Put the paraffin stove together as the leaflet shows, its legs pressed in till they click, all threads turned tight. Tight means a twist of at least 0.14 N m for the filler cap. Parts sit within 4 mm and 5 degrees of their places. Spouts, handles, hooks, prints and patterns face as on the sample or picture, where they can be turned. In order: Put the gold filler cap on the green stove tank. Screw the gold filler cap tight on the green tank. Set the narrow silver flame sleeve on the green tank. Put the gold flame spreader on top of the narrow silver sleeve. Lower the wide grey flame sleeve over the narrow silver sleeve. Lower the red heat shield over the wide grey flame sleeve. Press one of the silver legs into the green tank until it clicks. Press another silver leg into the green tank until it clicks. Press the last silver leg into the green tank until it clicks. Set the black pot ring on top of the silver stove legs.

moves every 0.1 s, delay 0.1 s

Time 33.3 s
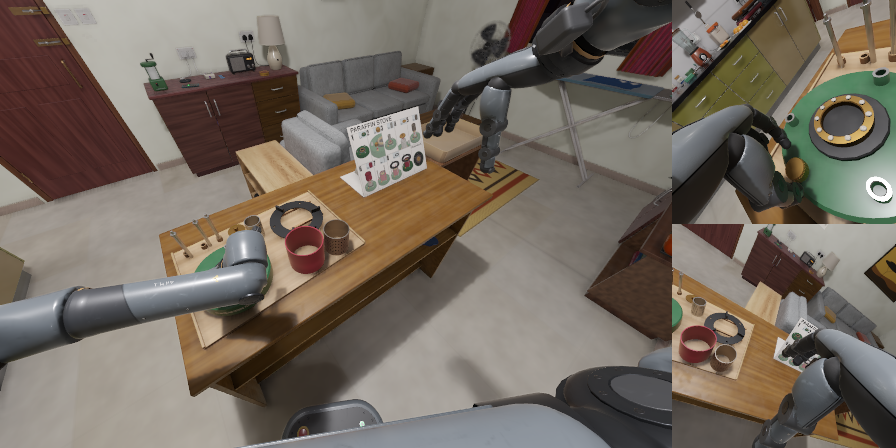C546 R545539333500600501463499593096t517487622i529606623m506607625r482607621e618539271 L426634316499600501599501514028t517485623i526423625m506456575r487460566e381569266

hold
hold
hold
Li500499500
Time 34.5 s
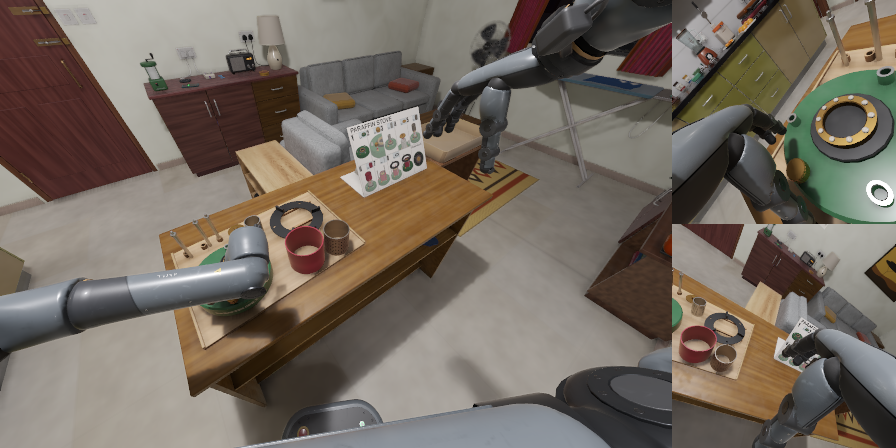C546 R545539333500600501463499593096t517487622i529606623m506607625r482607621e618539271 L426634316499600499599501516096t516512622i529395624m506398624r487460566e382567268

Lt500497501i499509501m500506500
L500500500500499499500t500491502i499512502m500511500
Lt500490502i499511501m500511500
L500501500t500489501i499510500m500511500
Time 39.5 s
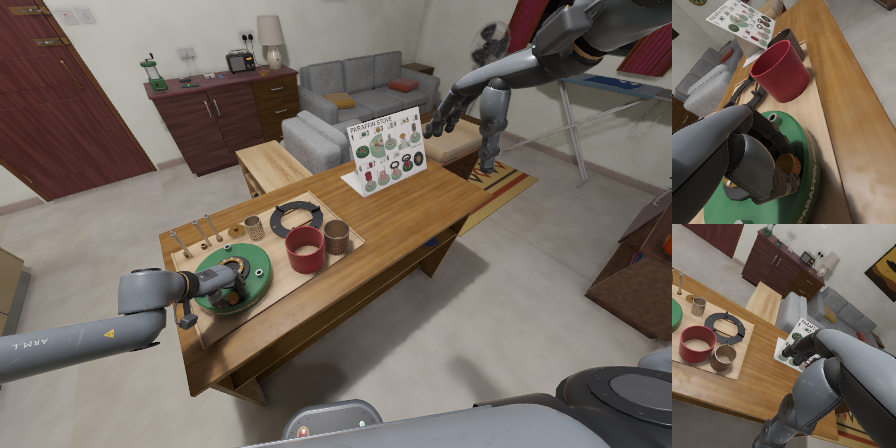C546 R545539333500600501463499593096t517487622i529606623m506607625r482607621e618539271 L426640316499600499445499417021t517473624i525436625m506436624r487458557e369540238

L500499500500514500500
L500499500500513501500e504487512
L500499500500512501500t501487497i499508497m500505498r500499499
L500500500500512501500t501486496i499509497
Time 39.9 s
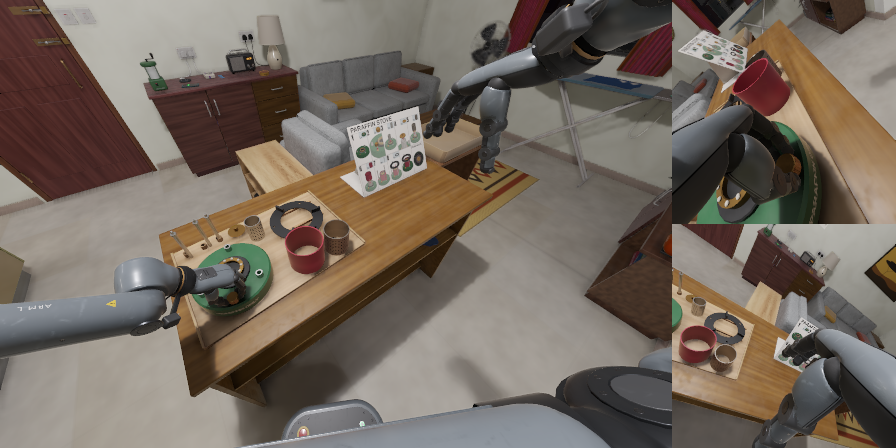C546 R545539333500600501463499593096t517487622i529606623m506607625r482607621e618539270 L426640316500600499427500432021t517473624i525436625m506436624r487458557e371533245

L499500500500512501500t501488497i499508497e508485518
L499499500499512501500t501487497
L500499500499513500500t501486496i499510497m500506497
L500500499499518500500t501484495i499511497m500507497
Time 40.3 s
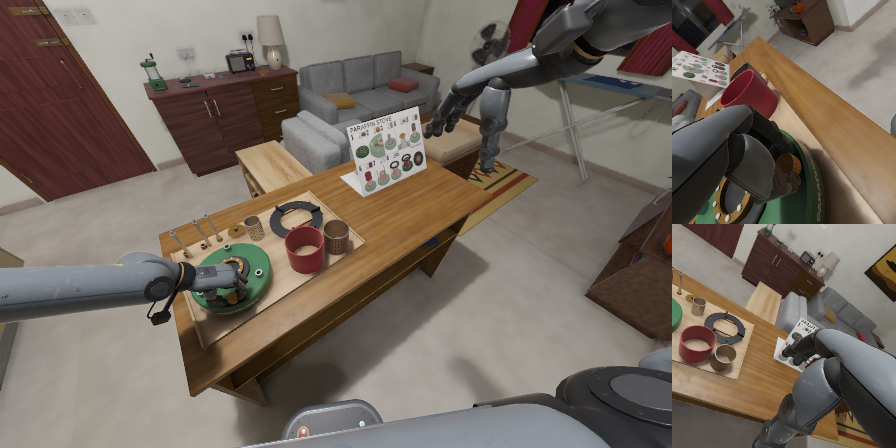C546 R545539333500600501463499593096t517487622i529606623m506607625r482607621e618538270 L426640316499600499416499446021t517474624i525435625m506436624r486457556e374528251

L500500499500528500500t501482495
L500499499500535500500t500485496i499509497m500506498e503514517
L500499499499542500500t500488497m500505498
L500499500500549500500t501486496i499510497m500506498
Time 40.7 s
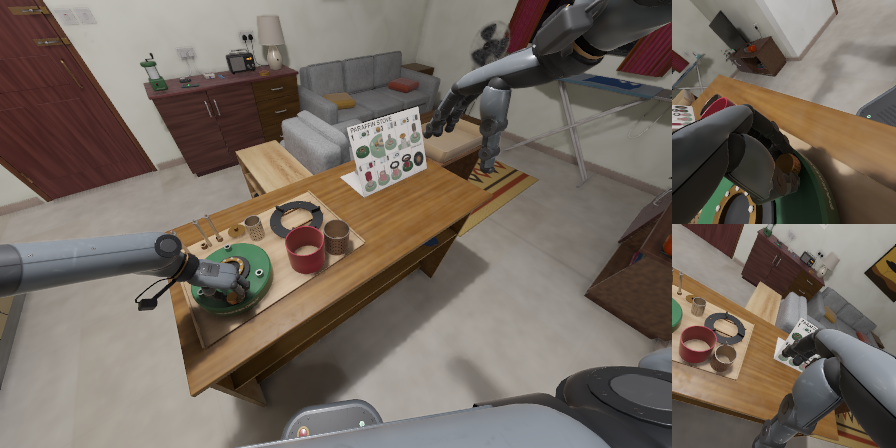C546 R545539333500600501463499593096t517487622i529606623m506607625r482607621e618539270 L426640316499600500401499489021t517473623i525435625m506436624r486457556e374533255

L500499500500549500500t502484495m500507497e513511531
L500499500500543500500t502482495i499510497
L500499500500529500500
L500499499500512501500
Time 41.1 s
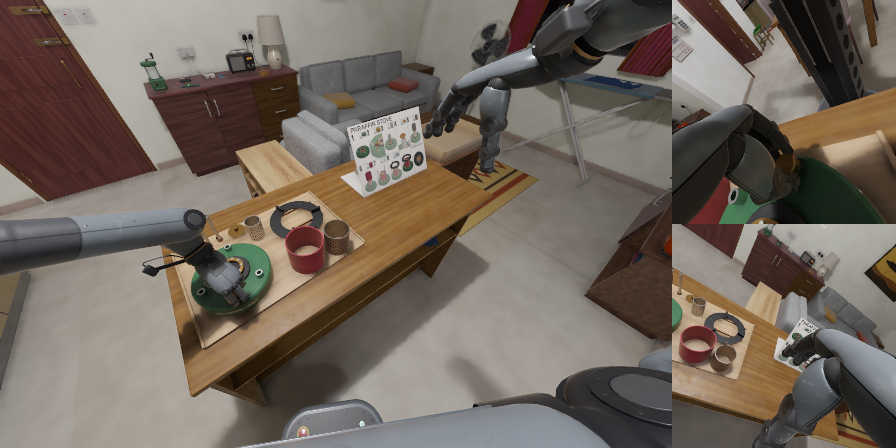C546 R545539333500600501463499593096t517487622i529606623m506607625r482607621e618539270 L426640316500600500415500553021t517473623i525435625m506436624r486457556e379539267

L500499499500503501500
hold
Lt501489497i499507498m500504499
Lt500495499i500504499m500502499
L500498499t500501500i500499500m500500499
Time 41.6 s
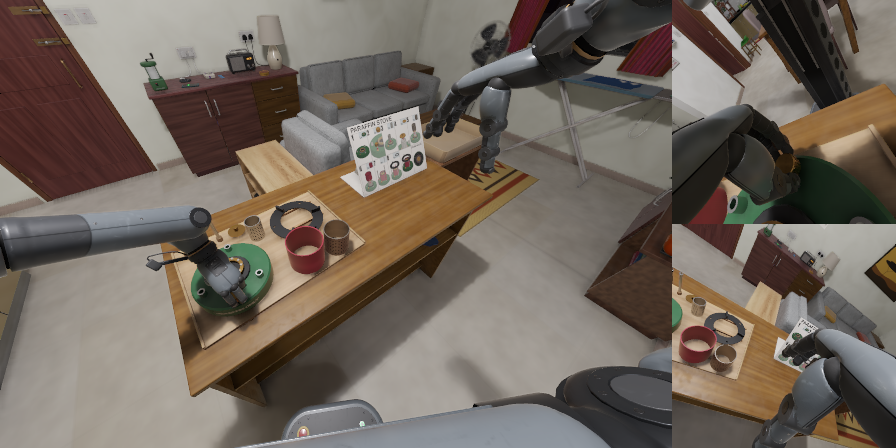C546 R545539333500600501463499593096t517487622i529606623m506607625r482607621e618539270 L426641316500600500419500558021t517473623i525435625m506436624r486457556e380540269

Lm500499500
L500498500t500501500i500498500m500498500
L500498500500493500500t500501500i500498500m500498500
L499498501501481500500t500503500i500496500m500497500
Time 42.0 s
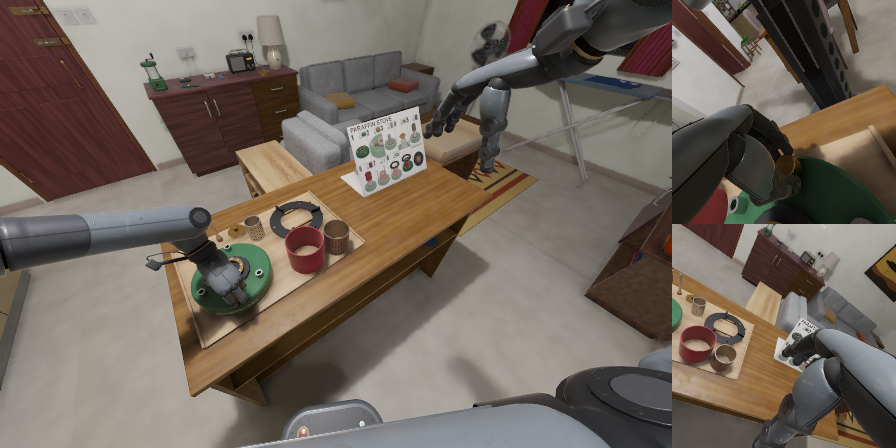C546 R545539333500600501463499593096t517487622i529606623m506607625r482607621e618539270 L426640316499600500418500558025t517476624i525434625m506434624r486457556e380540269

L499499500501466500500t500506500i501492500m500493500r500502504e489489477
L499500500500453500500t500505500i501494500r500501505
L500500500500450499500t500502500r500501505
L500500499500455499500r500501506e492486473
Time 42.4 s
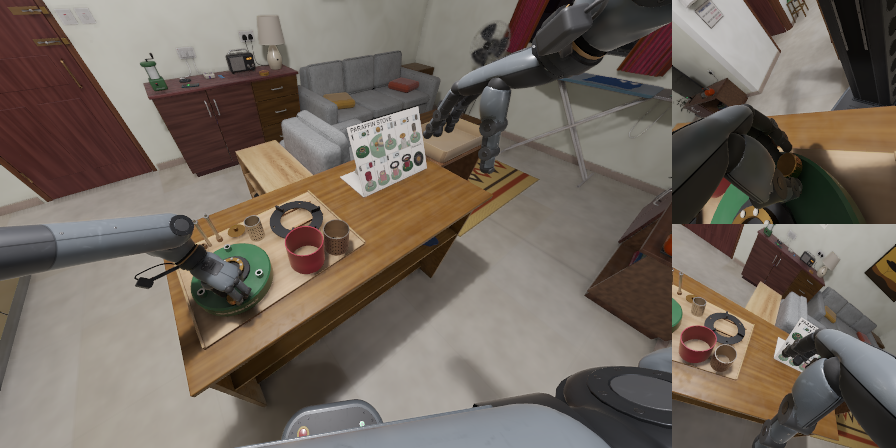C546 R545539333500600500463499593096t517487622i529606623m506607625r482607621e618539270 L426640316499600500401499513036t517480624i526427625m506428624r487458559e376536260

L500500499500459500500r500501505
L501500500500470500500r500501504
L502500500501483500500r500500502
L501500500501490500500
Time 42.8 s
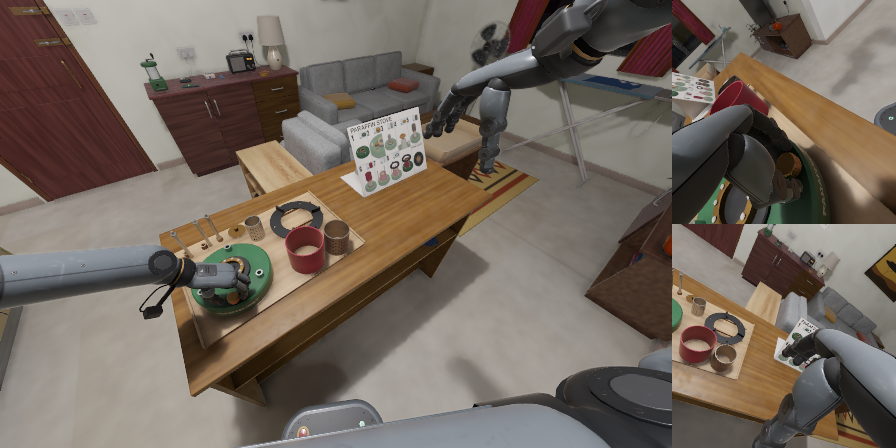C546 R545539333500600501463499593096t517487622i529606623m506607625r482607621e618539270 L426640316499600499411499455038t517480624i526426625m506427624r487459565e373530251

L500500501500491500500r500500501
L499500501500491500500e503490502
L499500500500491500500e501495499
L501500500500491500500
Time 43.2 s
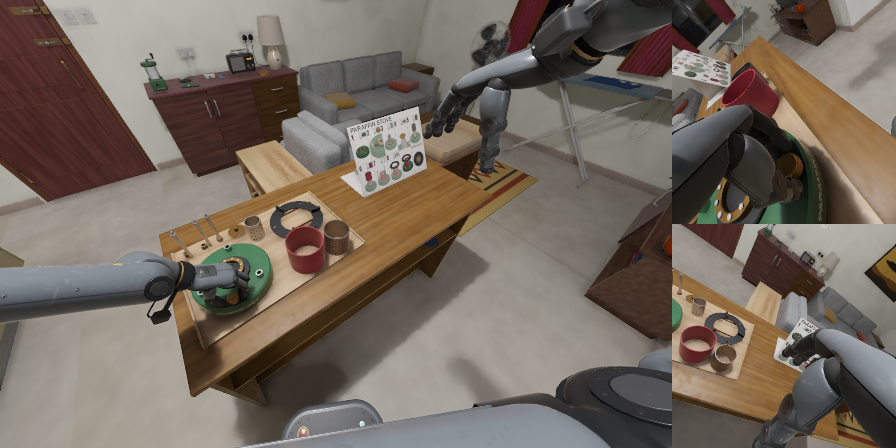C546 R545539333500600501463499593096t517487622i529606623m506607625r482607621e618539270 L426640316499600499418499442037t517480624i526426625m506427624r487459566e374527251

L502500499500491499500
L500500499501490499500
L499499500501490500500
L499499500500490500500
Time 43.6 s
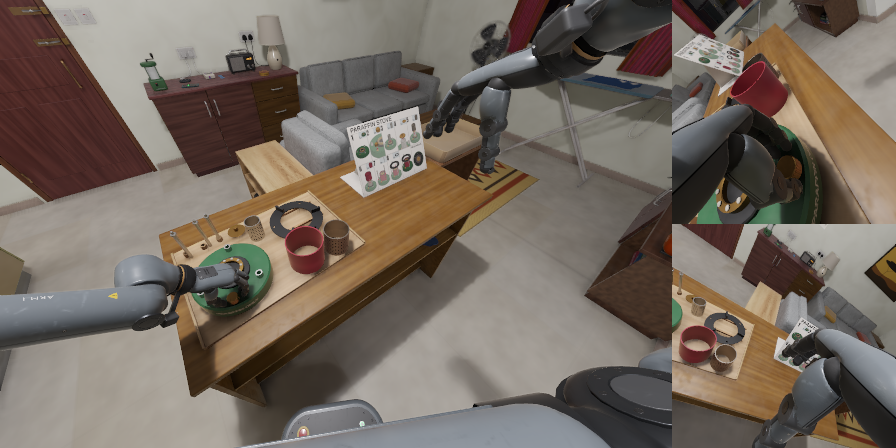C546 R545539333500600501463499593096t517487622i529606623m506607625r482607621e618539270 L426640316500600499427500431037t517480624i526426625m506427624r487460567e372532245

L500500501500489500500
L500500501500483500500
L500500500500477500500
L500500500501475500500
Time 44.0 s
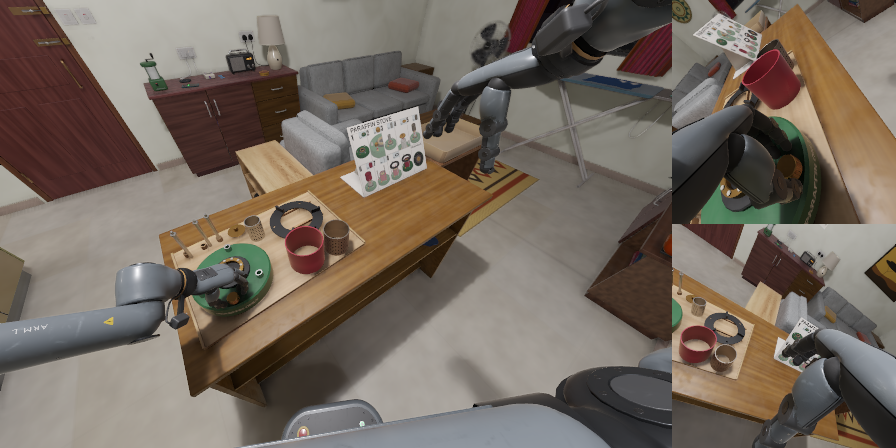C546 R545539333500600500463499593096t517487622i529606623m506607625r482607621e618539270 L426640316500600499442499418037t517480624i526426625m506427624r487460567e370538239

L500500500501474500500e499509497
L500500500500464500500
L501500501500451499500
L501500501500445499500
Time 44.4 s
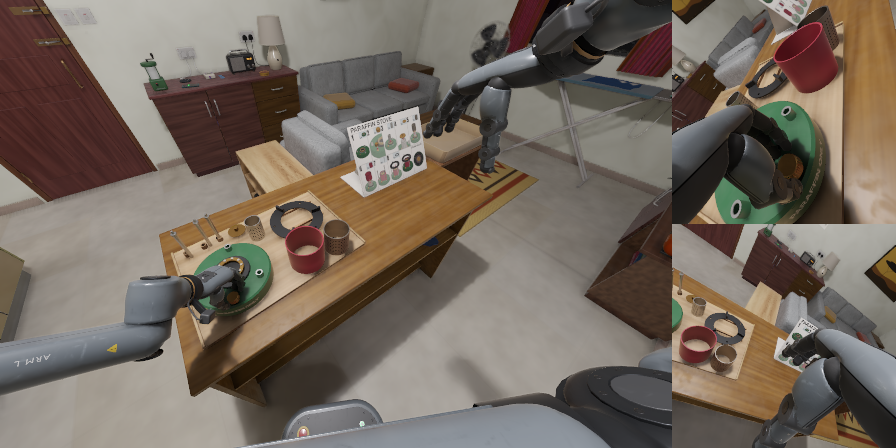C546 R545539333500600501463499593096t517487622i529606623m506607625r482607621e618538271 L426640316499600499484499401037t517480624i526426625m506427624r487460567e369543238

L500500500500444500500e508533533
L500501499499444501500
L500501499499445501500
L501501499498445501500e521533539
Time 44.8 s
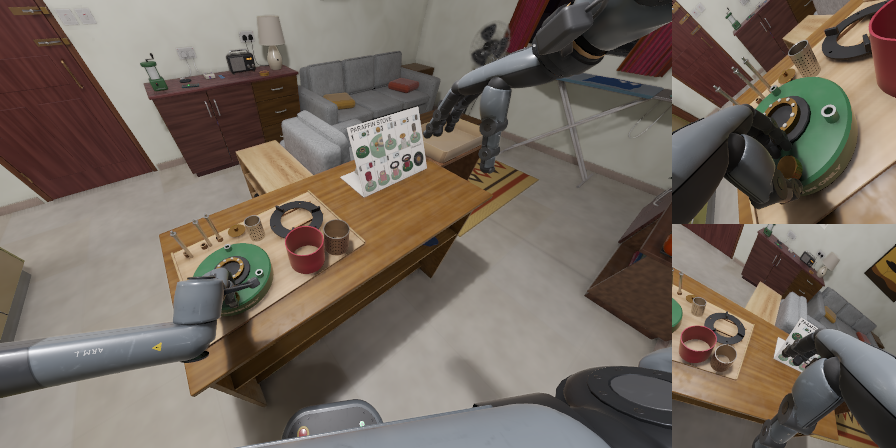C546 R545539333500600501463499593096t517487622i529606623m506607625r482607621e618538271 L426640317501600500564500423037t517480624i526426625m506427624r487460567e372557250

L501501499498445501500e523527537
L501500499499451501500
L501500498499458501500
L501500498499474500500e511511511
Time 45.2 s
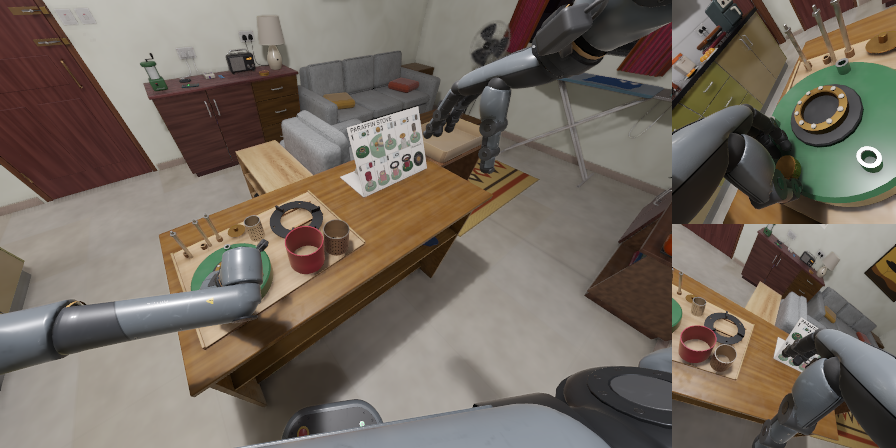C546 R545539333500600501463499593096t517487622i529606623m506607625r482607621e618538270 L426640317500600501600500493037t517480624i526426625m506427624r487460567e380570263

L501500500499490500500
L500500500
hold
Lt500498500i500502500m500501500
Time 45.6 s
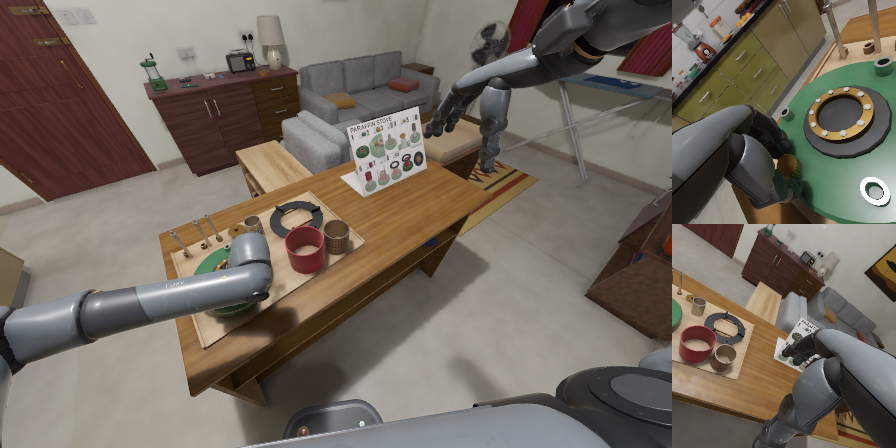C546 R545539333500600501463499593096t517487622i529606623m506607625r482607621e618538270 L426640316500600500599500517037t517480624i526426625m506427624r487460567e383573266

L500501500t500495500i499506500m500504500
L500502500500502500500
Lt500495500i499506500m500504501
L500501499500502500500t500496500i499506500m500504500
L500500499500503500500t500501500i499506500m500505500
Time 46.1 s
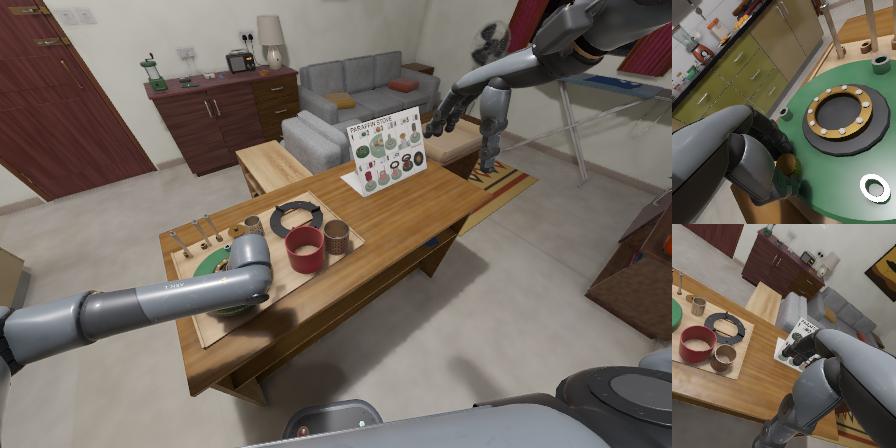C546 R545539333500600501463499593096t517487622i529606623m506607625r482607621e618538270 L426640316500600500599500515028t517476624i525432625m506430624r487460567e383573266

L500500500500503500500i500501500m500505500
L500500500500504500500m500505500
L501500500500508500500t500497500i500504499m500501500
L501500500500515500500t501487498i499509498m500504498r500500498
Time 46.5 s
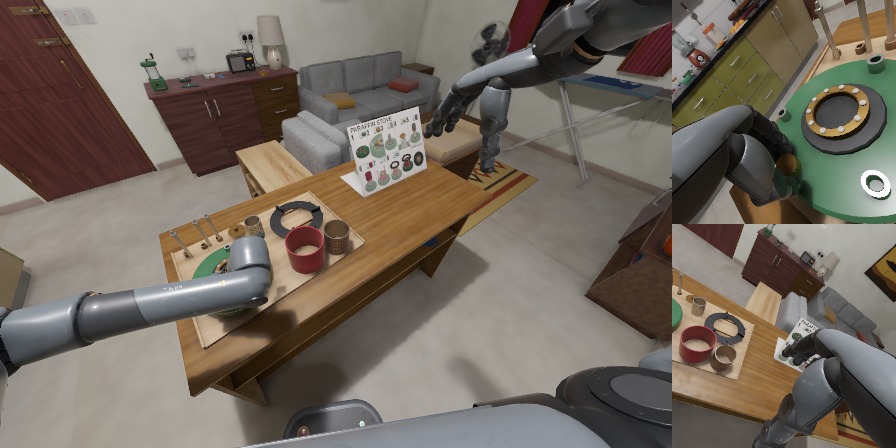C546 R545539333500600501463499593096t517487622i529606623m506607625r482607621e618538270 L426640316500600500599500510026t517477624i525434625m506435625r487460567e383572265

L501500500500523500500t502480495i499513496m500507496r500500497
L500500500500535499500t502479494i499514496m500509496
L500500501500547499500t502479493m500509496r500500497e481472478
L501500500501553500500t503477492i499515495m500510496r500500497
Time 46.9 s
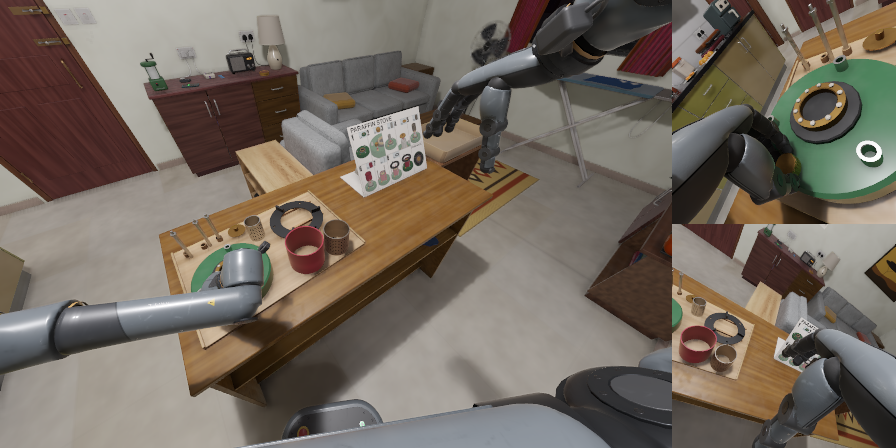C546 R545539333500600501463499593096t517487622i529606623m506607625r482607621e618538270 L426640316500600499597500474022t516474623i525435625m506436624r487459564e378567261

L501500500501554500500t503475492i499516495
L501500500500554499500r500500497
L501499500500554499500e489464465
L501500500500554499500
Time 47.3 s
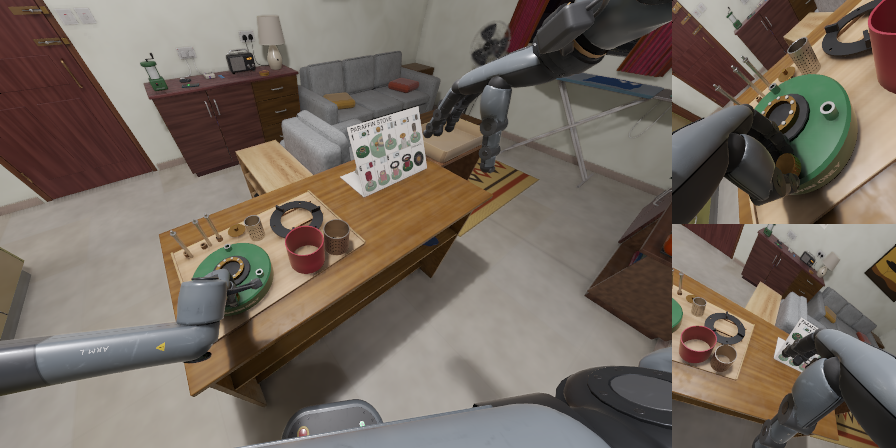C546 R545539333500600501463499593096t517487622i529606623m506607625r482607621e618538270 L426640316500600499547500412021t516474623i525435625m506437624r487459561e371553247

L500500500500553499500t504476492r500499497
L500499499500545499500
L500500499500536499500
L500500500500532499500
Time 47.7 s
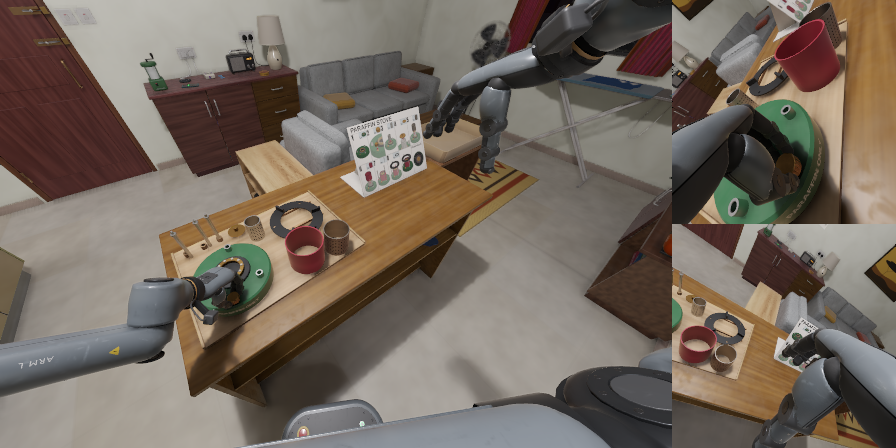C546 R545539333500600501463499593096t517487622i529606623m506607625r482607621e618538270 L426641316499600499471499404021t516473623i525435625m506436624r487459558e369542238

L500499500500527500500r500499499
L500499500500518500500
L500500500500511500500
L500500500500508500500t504481495i499514496m500507498
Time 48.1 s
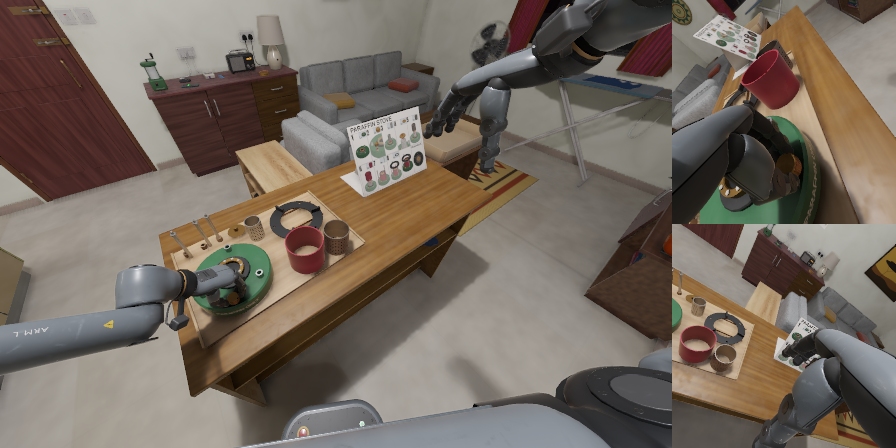C546 R545539333500600501463499593096t517487622i529606623m506607625r482607621e618538270 L426641316500600500437500423021t516473623i525435625m506437624r486458557e370537241

L500499500500507501500t503483495i499512496m500506498
L500500500500507501500
L501500499500508500500i499513496
L501500499500508500500e507485516
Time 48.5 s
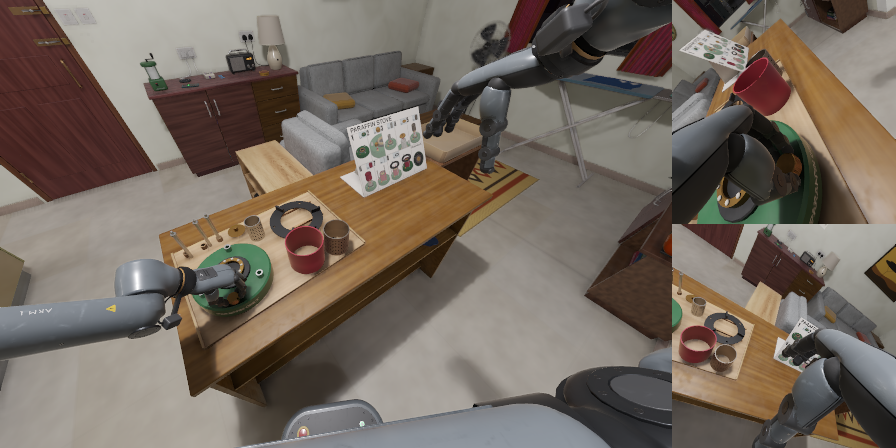C546 R545539333500600501463499593096t517487622i529606623m506607625r482607621e618538270 L426641316500600500428500431021t517474623i525435625m506437624r486458556e372533246

L501501500499508500500e510482521
L500500499499507500500t502481495i499513496e514478524
L500500500500507501500t503478493i499515495m500507497
L500501500500507501500t503476492m500509496
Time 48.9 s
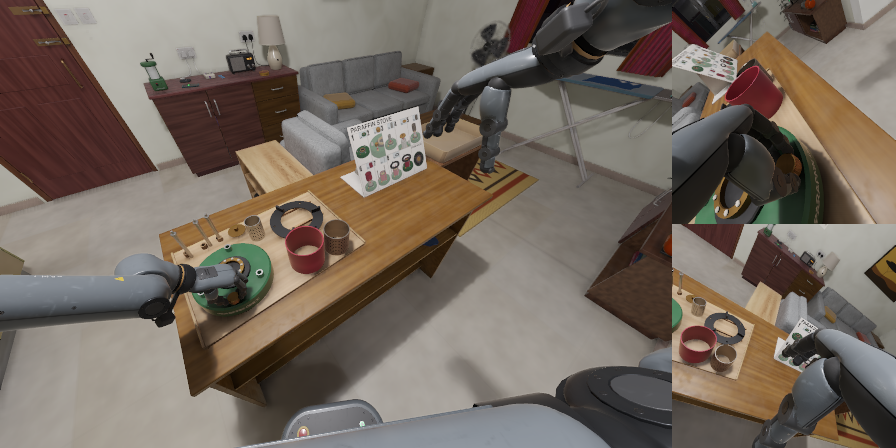C546 R545539333500600501463499593096t517487622i529606623m506607625r482607621e618538270 L426640316501600500420501440021t517474623i525435625m506437624r486458556e376524254

L498500499500508500500t503475492i499516495
L498499499500508500500m500508497
L499500499499510501500
L499500500499521501500
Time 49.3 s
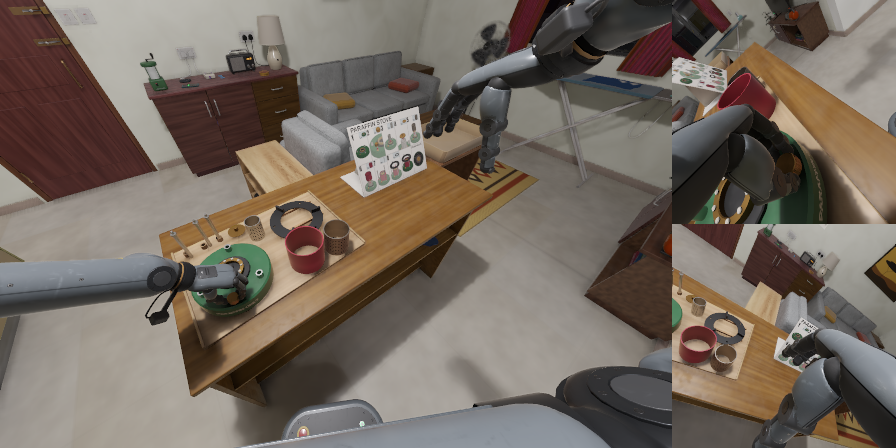C546 R545539333500600501463499593096t517487622i529606623m506607625r482607621e618538270 L426641316500600500414500449021t517473623i525435625m506437624r486458556e374529252

L499500500500532500500
L499500500500539500500
L499500500500547500500
L499500500500550500500
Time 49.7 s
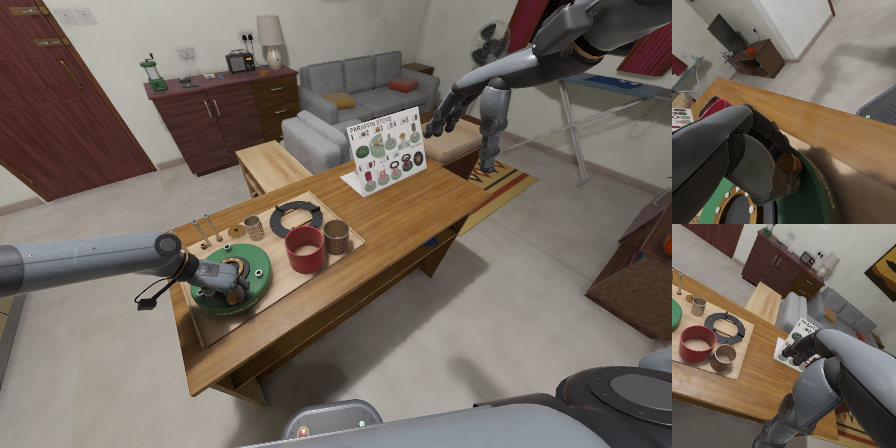C546 R545539333500600501463499593096t517487622i529606623m506607625r482607621e618538270 L426641316500600500400500490021t517473623i525435625m506437624r486458556e374535256

L499500500500546500500e513511529
L499500500500535501500
L499499500500519501500
hold
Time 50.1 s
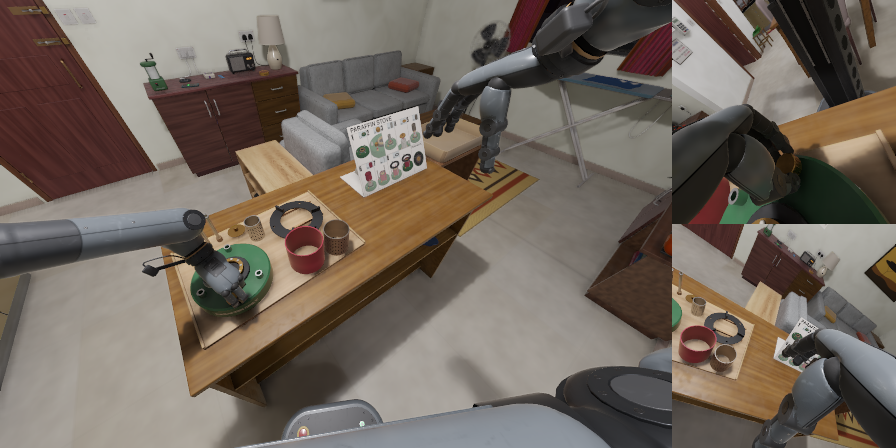C546 R545539333500600501463499593096t517487622i529606623m506607625r482607621e618538270 L426641316500600500416500554021t517473623i525435625m506437624r486458556e379541268

hold
hold
Lt502484496i499511497m500506498
L499498500t500496499i500503499m500501499
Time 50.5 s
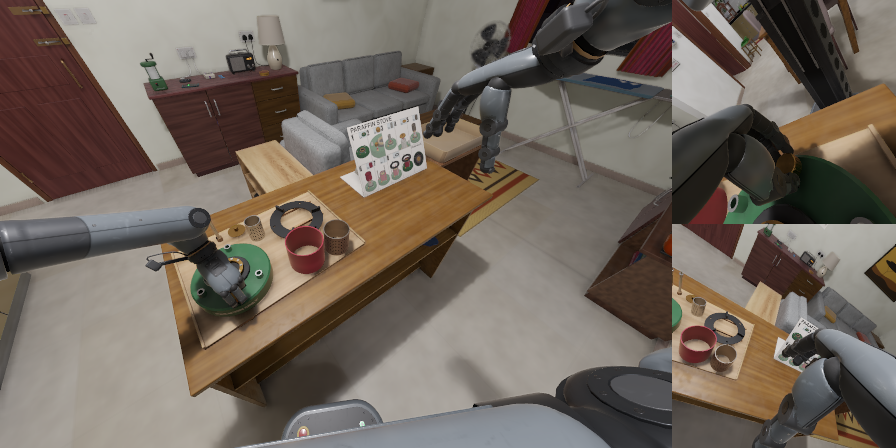C546 R545539333500600501463499593096t517487622i529606623m506607625r482607621e618538270 L426641316500600500419500558021t517473623i525435625m506437624r486458556e379541269

L499498500501500500500t500501500i500499500m500499500
L499498500501498500500t500501500i500499500m500499500
L500499500500488500500t500502500i500499500m500499500
L500499499500476500500t500503500i500498500m500498500e493492486
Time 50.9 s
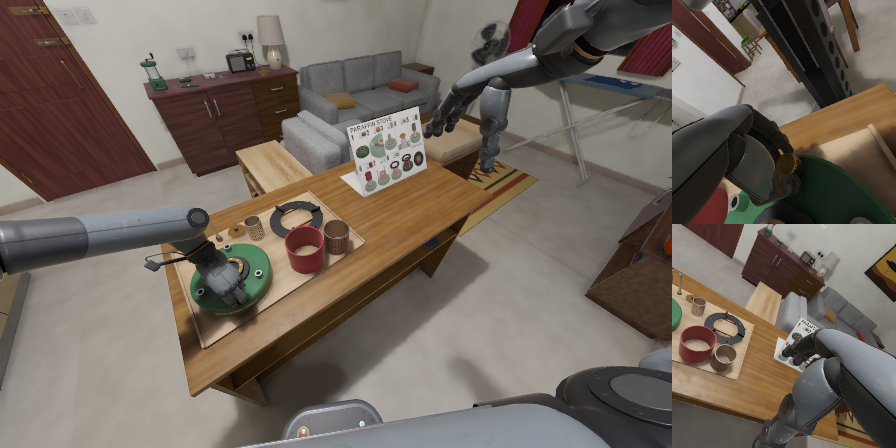C546 R545539333500600501463499593096t517487622i529606623m506607625r482607621e618538270 L425640316500600500418500557025t517475623i525433626m506434625r486458556e379541268

L500500498500461500500t500507500i501492499m500492500r500501502
L501500499500451500500r500501505
L500500499500452499500t500503500i500495499r500500506e490487470
L500500499500455500500i500499500r500501505
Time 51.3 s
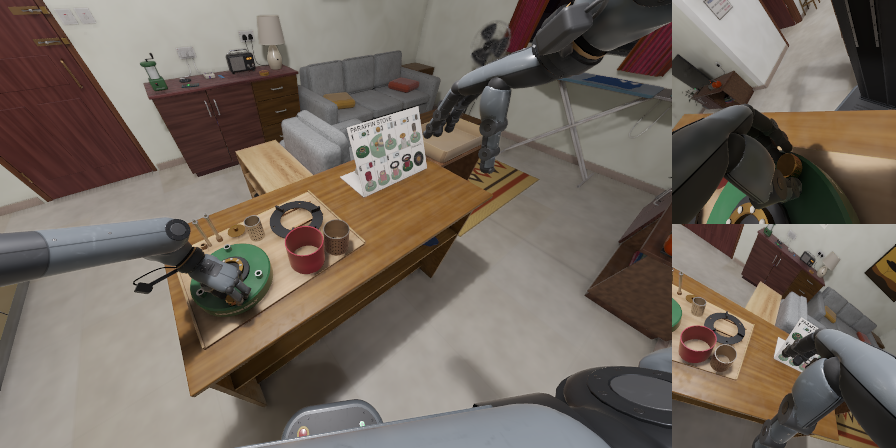C546 R545539333500600500463499593096t517487622i529606623m506607625r482607621e618538270 L425640316499600500400499506036t516480623i526427625m506428625r487458558e374537258

L501500500500463500500r500501505
L502499500501475499500r500501504
L501499500501484500500
L500500500500488500500r500500502e502492500
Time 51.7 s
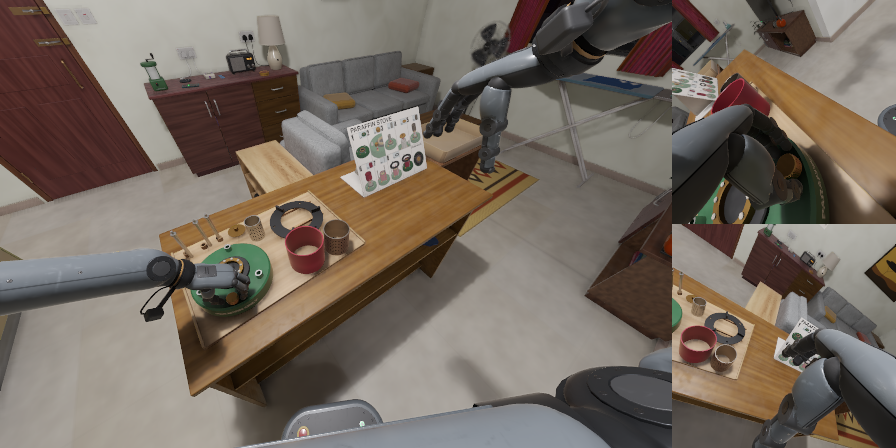C546 R545539333500600501463499593096t517487622i529606623m506607625r482607621e618538270 L425640316499600500412499453038t516481623i526426625m506426625r487459565e373531250

L499501500500488500500
L500500500500488500500
L502499499500489499500
L501500499500488499500
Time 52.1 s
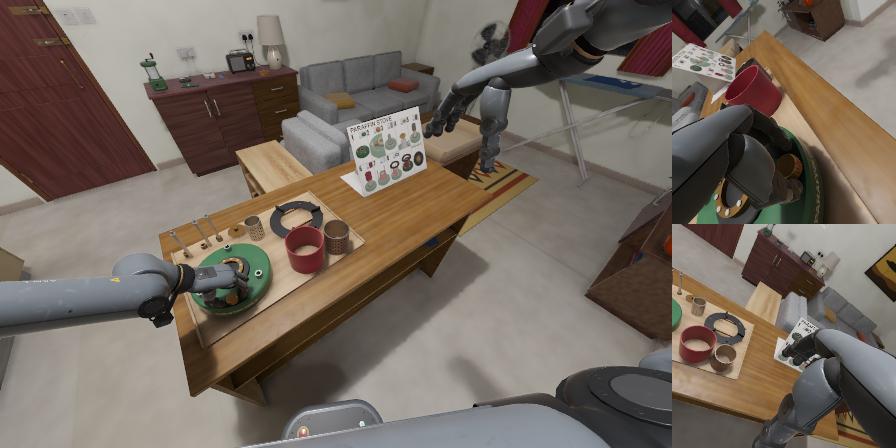C546 R545539333500600501463499593096t517487622i529606623m506607625r482607621e618538270 L425640316499600500422499437038t516481623i526426625m506426625r487459567e373529248

L499500500500488500500
L499500501501487500500
L500500501501482500500
L500500500500476500500
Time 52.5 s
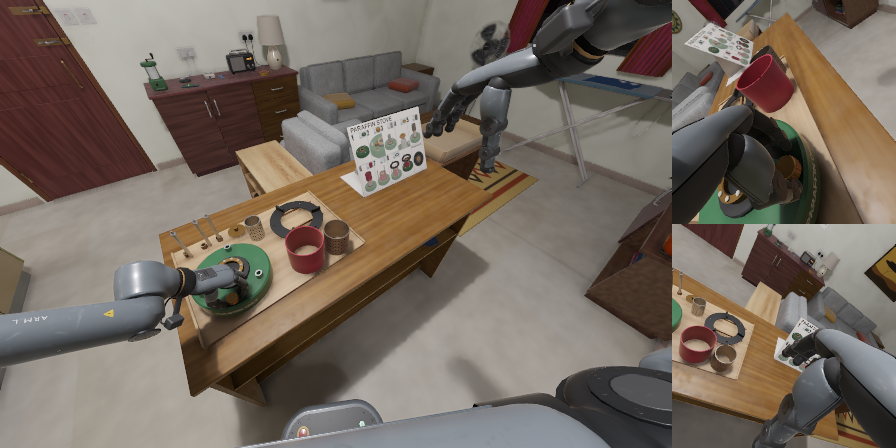C546 R545539333500600501463499593096t517487622i529606623m506607625r482607621e618538270 L426640316500600499435499424038t516481623i526426625m506426625r487459567e370536241

L500499500500474500500
L500499500501472499500
L500500501500463500500
L501501501500452500500
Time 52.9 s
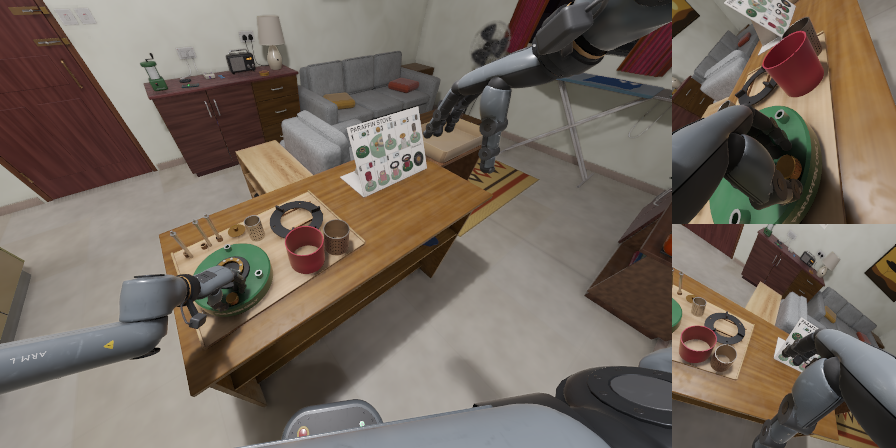C546 R545539333500600501463499593096t517487622i529606623m506607625r482607621e618538270 L426640316500600500469499405038t516481623i526426625m506426625r487459567e369543236

L501500501500446500500e503529522
L500500500500444500500
L500501499500444500500
L500501499499445501500e517539538
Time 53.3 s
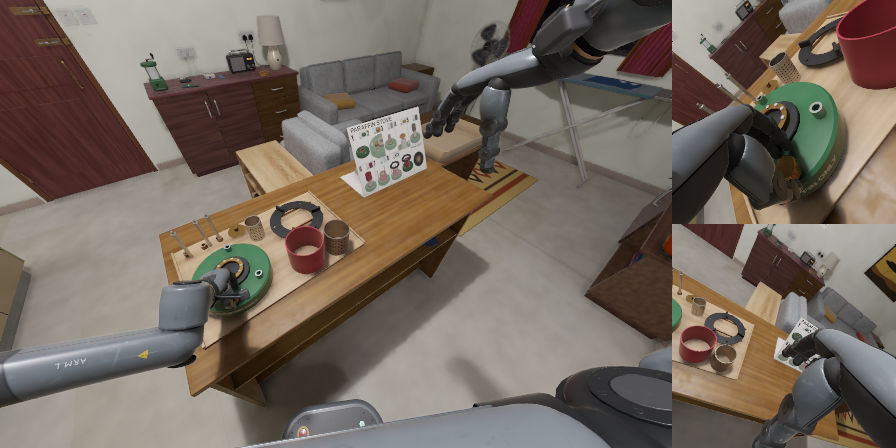C546 R545539333500600501463499593096t517487622i529606623m506607625r482607621e618538270 L426640316501600500545500411038t516481623i526426625m506426625r487459567e370555244

L501501499498444501500e522535541
L501500499498445501500e524531536
L501500499499450501500
L501500499499458501500e517514522
